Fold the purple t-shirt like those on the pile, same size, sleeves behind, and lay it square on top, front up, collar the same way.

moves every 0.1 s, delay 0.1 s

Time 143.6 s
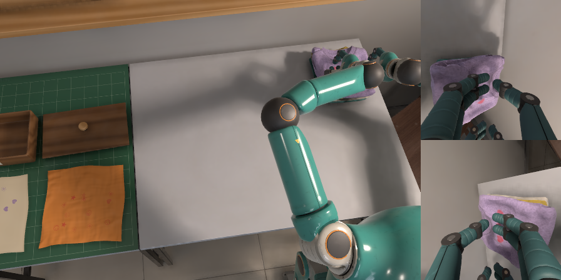C566 R644747436495573568506568427005t500488645i512510646m488510646e717701370 L615748433494573568493432573005t500512646i512489647m488490646e554698356

R498504520498499500500 L498504520498500500500
R499506519 L499505520
R499509519499500500500e489504504 L498508519499500500500
R498511517498500499500 L498511517498500500500
R498512515 L498513515
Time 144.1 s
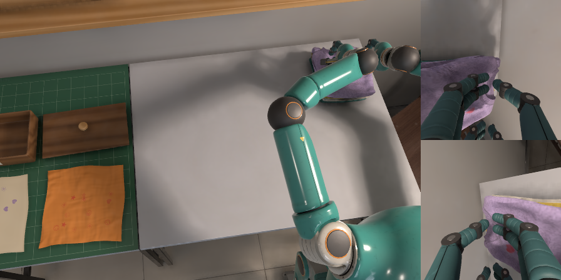C566 R643751447495576565507565424005t500488645i512510646m488510646e712703372 L614752444494576565493435576005t500512646i512489647m488490646e559702359

R499514511499500500500 L499513511499500499500
R500513507 L499513507
R500512504 L499513505
R500512503 L500513504
R500513503 L500512503
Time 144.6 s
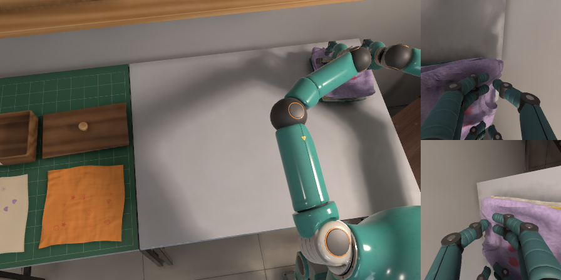C566 R643758450495576564507564424005t500488645i512510646m488510646e710708374 L613759448494577564493436576005t500512646i512489647m488490646e561707361

R500512502 L499511502
R500511501 L499510501
R500509500 L500509500
R500506500 L501506500
R500502500
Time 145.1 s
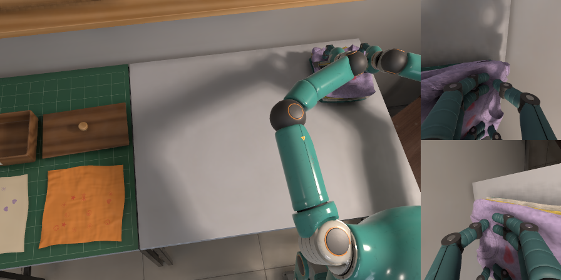C566 R643763451495576564507565424005t500488645i512510646m488510646e709710374 L613764448494577564493436576005t500512646i512489647m488490646e561710361

hold
Rm500501501
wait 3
R500500502 L500500501
R500500503 L499500503
R499501504 L499500504
R499500505 L500500504
